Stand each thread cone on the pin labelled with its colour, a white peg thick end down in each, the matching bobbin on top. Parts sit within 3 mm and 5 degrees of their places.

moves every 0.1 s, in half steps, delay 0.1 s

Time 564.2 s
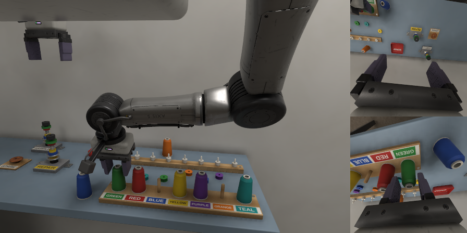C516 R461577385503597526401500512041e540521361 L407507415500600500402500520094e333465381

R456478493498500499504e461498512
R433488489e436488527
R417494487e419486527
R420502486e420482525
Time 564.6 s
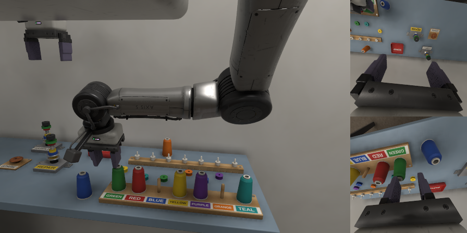C516 R453571383503597525401500512041e532519365 L407507415500600500402500520094e333465381

R438510487e434484517
R465514493
R483518497
hold
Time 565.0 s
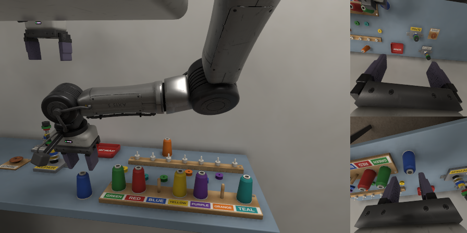C516 R439573381503597525401500512045e519517368 L407506415500600500402500520094e333465381

R498504499
hold
hold
R501510498
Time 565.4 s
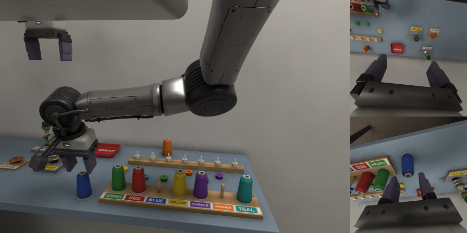C516 R439575381503597525401500512045e518517368 L407507415500600500402500520094e333465381

R501522498
R501536498
R498542499
R500536500
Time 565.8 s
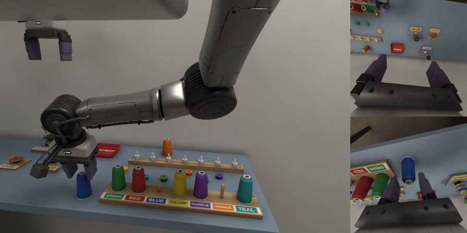C516 R439580381503597525401500512045e517519366 L407507415500600500402500520094e333465381

R500524500500500500483
R500514500
R500508500
R500504500
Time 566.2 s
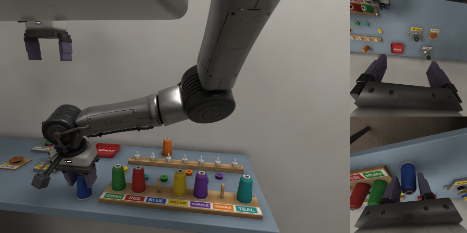C516 R438585381503597525401500512036e516520365 L407506415500600500402500520094e333465381

hold
hold
R500502500500500500495
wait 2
R500484500
R500464500
R503438502e513486514
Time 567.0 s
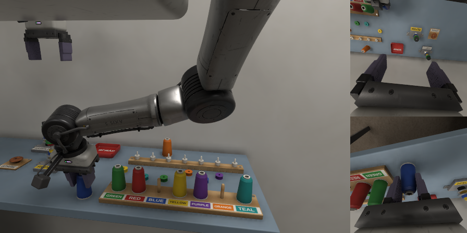C516 R438584380503597525401500512032e516520365 L407507415500600500402500520094e333465381

R509420501
R532418500
R562426501
R589444503
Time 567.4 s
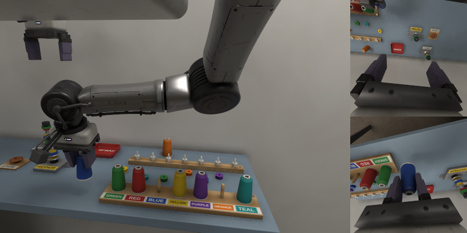C516 R441569381503597525401500512032e521515369 L407506415500600500402500520094e333465381

R600460503e600480503
R607476502e606482490
R610488502
R610500502
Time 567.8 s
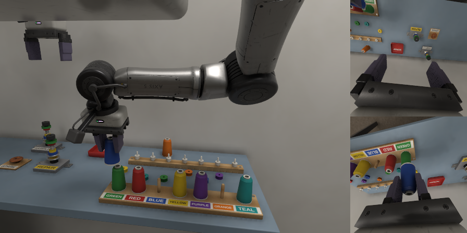C516 R459560381503597525401500512032e542510370 L407507415500600500402500520094e333465381

R607514502
R591532502
R571544502
R539542500
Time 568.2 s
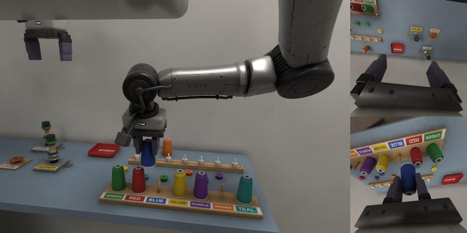C516 R485562381503597525401500512032e564505364 L408507415500600500402500520094e333464381

R514532499
R502520501
R499508502
hold
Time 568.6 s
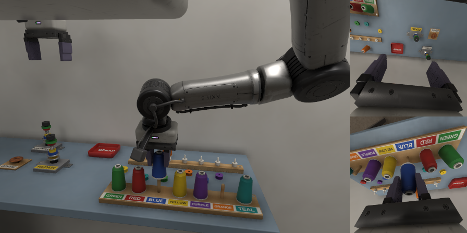C516 R490569381503597525401500512032e568506360 L407506415500600500402500520094e333464381

hold
R499504502
R499510502
R497516501
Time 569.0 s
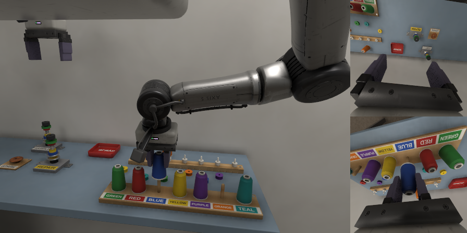C516 R490570381503597525401500512032e567507360 L407506415500600500402500520094e333464381

R498522499
R500530500
R501534498
R500534500
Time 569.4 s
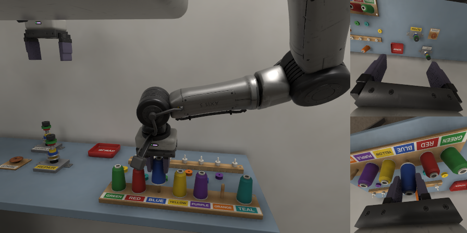C516 R490575382503597525401500512032e566509359 L407506415500600500402500520094e333464381

R500532500
R500524500
R500514500
hold
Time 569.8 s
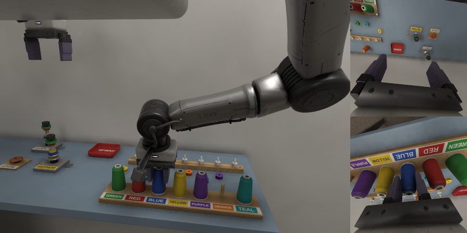C516 R490581381503597525401500512032e565511358 L407506415500600500402500520094e333464381

hold
R500500500500500500510
R500500500500500500509
hold
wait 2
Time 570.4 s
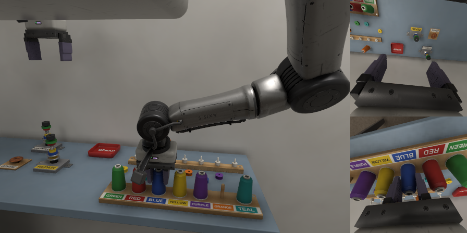C516 R490582382503597525401500512036e565511358 L407507415500600500402500520094e333464381

hold
R500498500
R502484501
R502468508
R503454532
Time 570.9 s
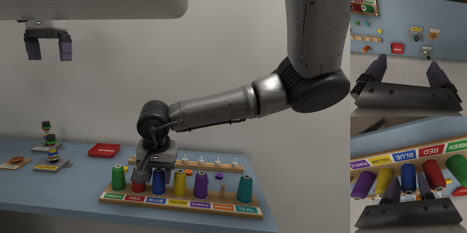C516 R490581381503597525401500512041e565511358 L407507415500600500402500520094e333464381

R503446559e504470525
R504454585
R504468600500500500504
R503478606
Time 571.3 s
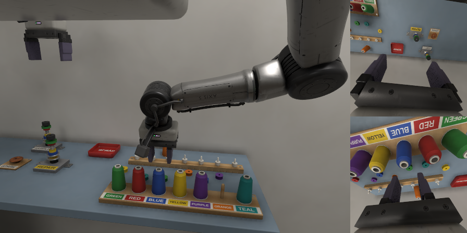C516 R490570393503597525401500512041e566505363 L407507415500600500402500520094e333465381

R504486609
R505494607502500501500
R505500607
R505506607
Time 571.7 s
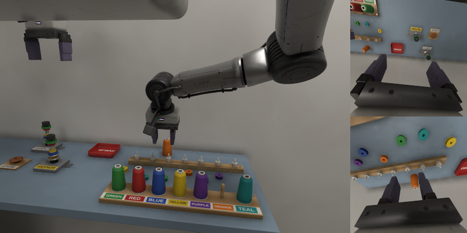C516 R492567416503597525401500512045e561499371 L407506415500600500402500520094e333465381

R505512607
R505518595
R504522576
R502526548
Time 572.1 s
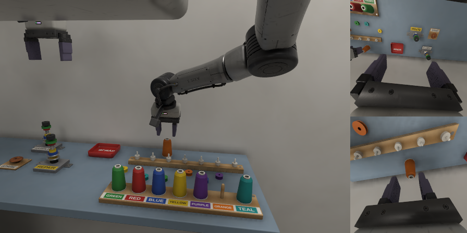C516 R493570439503597525401500512045e550497377 L407506415500600500402500520094e333465381

R501526522
R500518504
hold
hold
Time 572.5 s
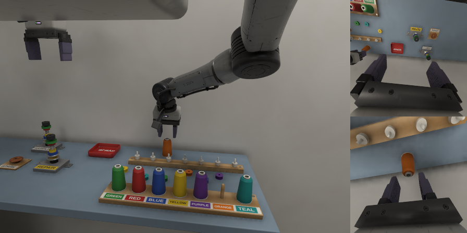C516 R493574446503597526401500512045e543498379 L407507415500600500402500520094e333465381

hold
hold
hold
R500512500
R500524500
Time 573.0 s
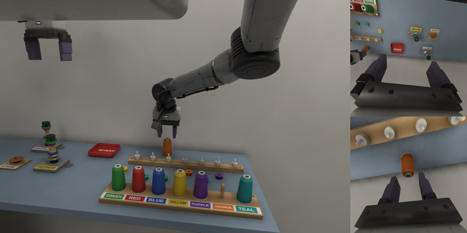C516 R493575446503597526401500512045e543498378 L407506415500600500402500520094e333465381

R499536497
R498542499
R500536500
R500524500500500500483
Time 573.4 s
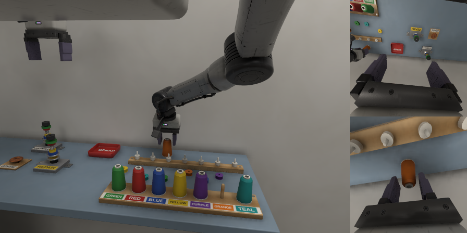C516 R493583445503597526401500512045e539501377 L407507415500600500402500520094e333465381

R502514501
R499508502
R498504499
hold
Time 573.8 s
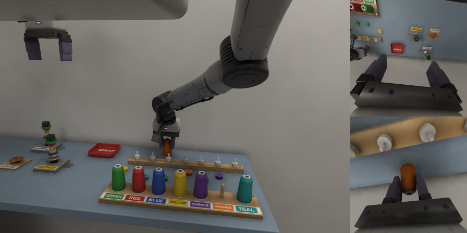C516 R493585446503597526401500512033e537503377 L407506415500600500402500520094e333465381

hold
R500502500500500500494
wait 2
R501488498
R502472497
R508456486
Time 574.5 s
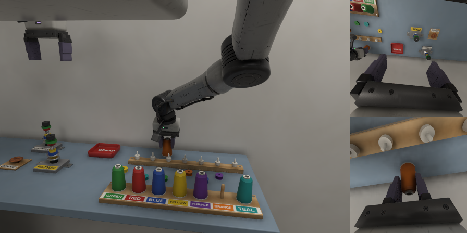C516 R493585445503597526401500512032e538503377 L407507415500600500402500520094e333465381

R520452470e562484492
R534456446e584486479
R543462426e596486470
R549468415
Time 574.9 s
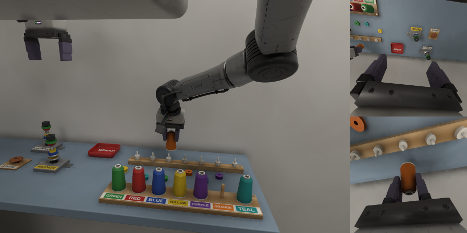C516 R498574437503596526401500512032e551499375 L407506415500600500402500520094e333464381

R551472412
R552478410
R552482410
R553486408
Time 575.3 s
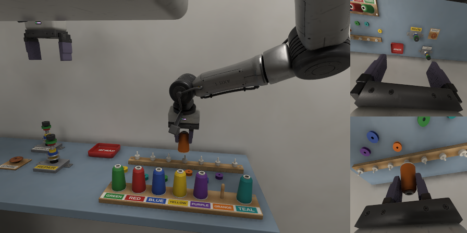C516 R509568417503596526401500512032e571496366 L407506415500600500402500520094e333465381

R553488408
R551490409
R551492409
R552496410
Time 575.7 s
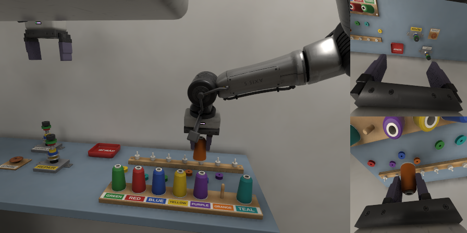C516 R519565400503596526401500512032e586493353 L407506415500600500402500520094e333465381

R553500413
R545508422
R533514438
R518520464
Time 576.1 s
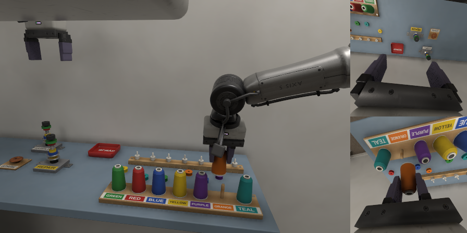C516 R530566380503596526401500512032e597491338 L407507415500600500402500520094e333465381

R508522486
R502514497
R500506500
R502502501
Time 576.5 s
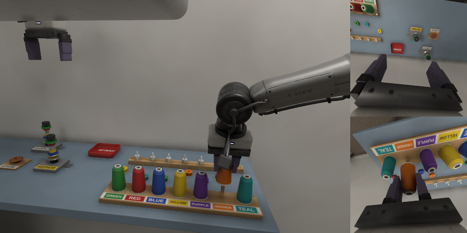C516 R532569376503597526401500512032e599491334 L407506415500600500402500520094e333465381

hold
hold
R499504502
R499508502
R499516502
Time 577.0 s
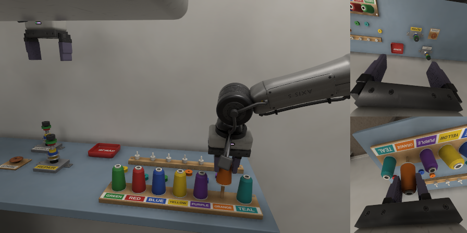C516 R532570376503597526401500512032e599492334 L407507415500600500402500520094e333465381

R500522500
R500528500
R500532500
R500534500
